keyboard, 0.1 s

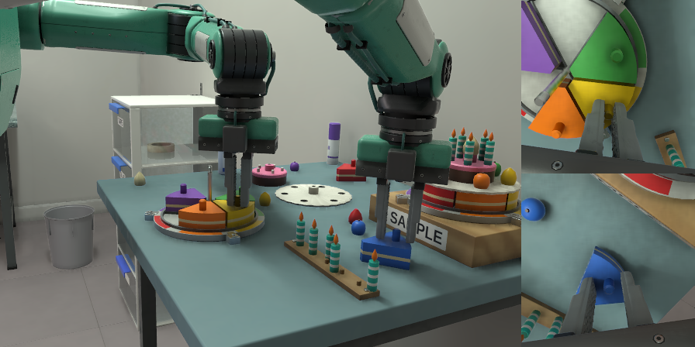R 184 219 613, 0 100 0, 94 0 -34, 27. L -28 208 713, 0 100 0, 99 0 -12, 9. Camera 260, 1 23 97, 100 -3 0

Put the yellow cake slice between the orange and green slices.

R> x27 L> w1 z11
